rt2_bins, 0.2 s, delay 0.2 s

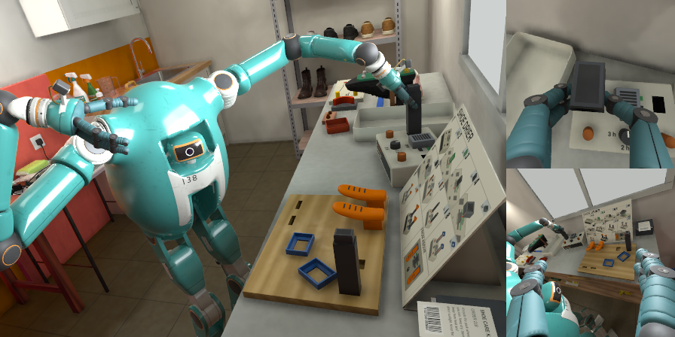R 295 -225 445, 54 76 -37, 68 -65 -34, 126, tips 0 -75 146, 12 74 147, -12 74 147. L 509 642 190, 43 40 -81, 64 -77 -4, 24, tips 0 20 144, 12 -21 146, -12 -22 145. Base. Camera 1030 -527 644, -69 57 -44, 70 69 -20

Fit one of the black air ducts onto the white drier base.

0 128 128 128 128 128 128 0 128 128 128 128 128 128 128 128 128 128 128 123 128 128 128 237 128 128 128 128 128 128 128 128 128 128 128 128
